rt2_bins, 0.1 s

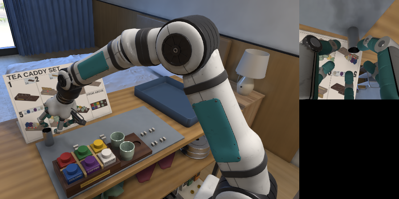R 735 55 140, 47 8 -88, 62 68 39, 58, tips 0 -37 147, 35 -11 147, 22 30 147, -22 30 147, -35 -11 147. Camera 89 378 651, 48 -72 -51, -80 -59 8

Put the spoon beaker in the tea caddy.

0 140 134 125 128 126 124 162 128 128 128 128 128 128 128 128 128 128 128 128 128 128 128
